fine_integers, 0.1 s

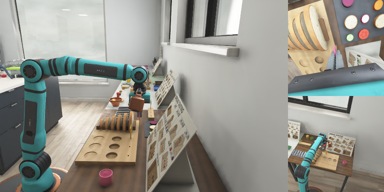R 647 -263 131, 0 1 -100, 93 -37 0, 3. Base. Camera 318 -1196 520, 34 90 -27, 94 -35 1
64750,-26269,13093,-25944,-17594,-103,329,0,0,0

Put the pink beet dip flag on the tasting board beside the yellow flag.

60311,-32102,12856,-25993,-17607,7,30,-2,-2,0
